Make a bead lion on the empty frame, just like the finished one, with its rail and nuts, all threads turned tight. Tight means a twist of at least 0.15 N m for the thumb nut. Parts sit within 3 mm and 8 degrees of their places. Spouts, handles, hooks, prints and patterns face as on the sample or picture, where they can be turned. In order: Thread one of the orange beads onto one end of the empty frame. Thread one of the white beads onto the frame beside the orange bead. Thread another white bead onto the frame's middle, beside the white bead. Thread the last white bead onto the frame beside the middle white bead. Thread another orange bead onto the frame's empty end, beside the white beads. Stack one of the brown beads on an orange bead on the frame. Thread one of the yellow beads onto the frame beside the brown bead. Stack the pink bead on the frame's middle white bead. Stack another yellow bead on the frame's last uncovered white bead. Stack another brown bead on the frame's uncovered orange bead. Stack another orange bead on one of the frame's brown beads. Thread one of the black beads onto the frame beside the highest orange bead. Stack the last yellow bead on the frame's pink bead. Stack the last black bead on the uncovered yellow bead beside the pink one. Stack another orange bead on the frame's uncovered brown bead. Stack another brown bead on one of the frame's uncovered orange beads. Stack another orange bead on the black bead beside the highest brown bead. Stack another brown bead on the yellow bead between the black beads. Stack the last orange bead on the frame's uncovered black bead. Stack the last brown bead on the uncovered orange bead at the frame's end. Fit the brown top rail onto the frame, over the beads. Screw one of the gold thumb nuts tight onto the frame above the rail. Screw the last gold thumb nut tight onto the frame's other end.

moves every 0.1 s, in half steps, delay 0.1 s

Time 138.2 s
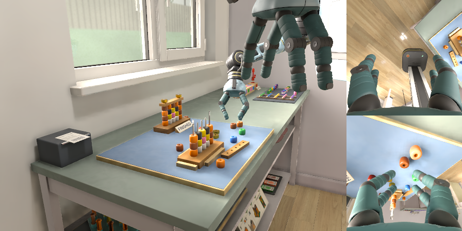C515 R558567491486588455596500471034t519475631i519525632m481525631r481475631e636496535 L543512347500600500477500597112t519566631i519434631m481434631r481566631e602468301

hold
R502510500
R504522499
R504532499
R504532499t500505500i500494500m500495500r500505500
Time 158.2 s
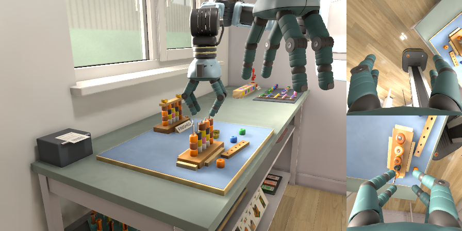C515 R524543423500600500594500467033t519475631i519525631m481524631r481476631e546474495 L543512347500600500476500597112t519566631i519434631m481434631r481566631e603468301

R529534460500456500500
R530546462500456500500
R530564462500456500500
R529578466500458500500
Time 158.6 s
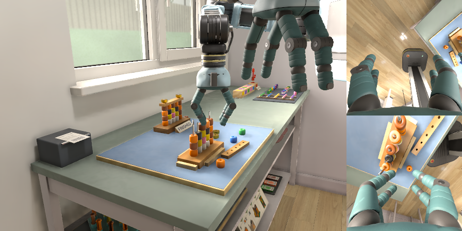C515 R529550415500600500600500496033t519475631i519525631m481524631r481476631e543478487 L543512347500600500477500597112t519566631i519434631m481434631r481566631e603468301

R525586469500464500500
R519576477498470500500
R515560484498478500500
R510540489498486500500
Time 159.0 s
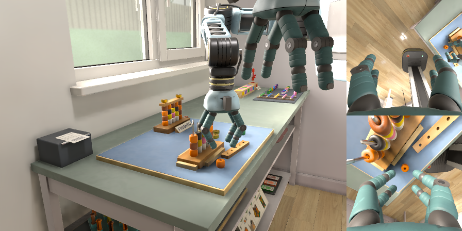C515 R533563410500600501599500516033t519475631i519525631m481524631r481476631e541483482 L543512347500600500477500597112t519566631i519434631m481434631r481566631e603468301

R509526494498492500500
hold
R502506501500498500500
R502502501
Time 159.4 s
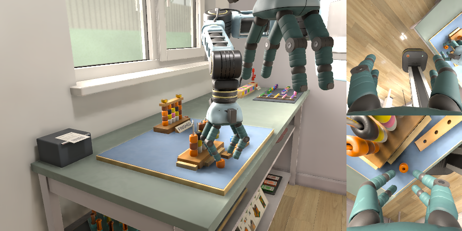C515 R534568408500600500597500522033t519475631i519525631m481524631r481476631e541486480 L543512347500600500477500597112t519566631i519434631m481434631r481566631e603468301

hold
hold
hold
R500510502
R500522502
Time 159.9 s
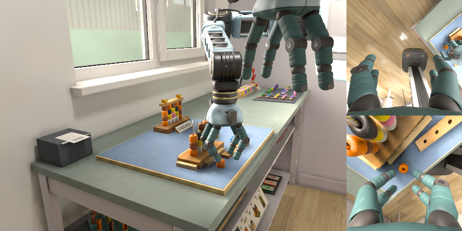C515 R534569408500600500597500523033t519475631i519525631m481524631r481476631e541487480 L543512347500600500476500597112t519566631i519434631m481434631r481566631e603468301

R500530502
R502532501t500505500i500494500m500495500r500504500
R502526501
R502518501t500505500m500495500r500504500
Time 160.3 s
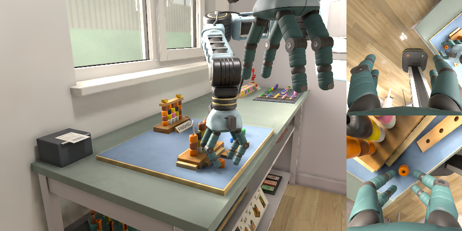C515 R534574409500600500597500523029t519477631i519523631m481523631r481477631e541490479 L543512347500600500476500597112t519566631i519434631m481434631r481566631e603468301

Rt500505500i500494500m500495500r500504500
Rt500505500m500495500r500504500
Rr500504500
Rt500502499i500496499m500497499r500502500
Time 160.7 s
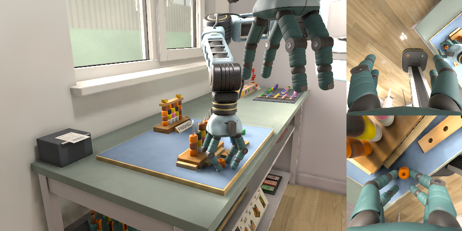C515 R534575409500600500597500523019t519482631i519518632m481517631r481482631e541490479 L543512347500600500477500597112t519566631i519434631m481434631r481566631e603468301

Rt500505498i500491497m500494498r500506498
Ri500490496m500493497
R500486502500502500500t500506498i500489496m500493498r500506498e498486499
R497462503500504500500i500490497
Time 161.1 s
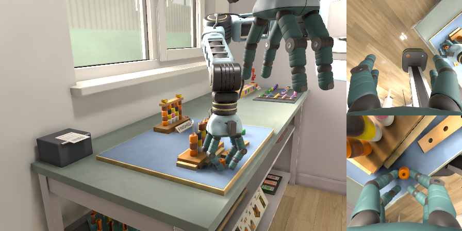C515 R534575409500600500597500523017t519483631i519517631m481511629r481487629e541490479 L543512347500600500476500597112t519566631i519434631m481434631r481566631e603468301

R490430509500514500500
R480400517500526500500
R473386525500538500500
R468386529500544500500
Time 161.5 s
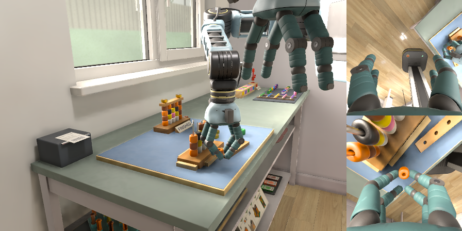C515 R532566410500600500599500516017t519483631i519516631m481508629r481489629e541484481 L543512347500600500476500597112t519566631i519434631m481434631r481566631e603468301

R465402531500548500500
R463424532500550500500
R463448534500550500500
R465466533500550500500
